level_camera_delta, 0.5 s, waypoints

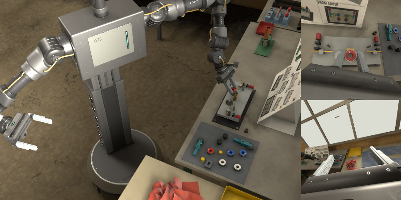R -448 972 751, 96 7 -26, -27 5 -96, 110. L 389 1320 1292, 47 79 -38, -63 0 -78, 35. Camera 1435, -3 73 68, 100 5 0

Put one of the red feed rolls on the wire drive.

R500500499500500500500 L520512530500498500465
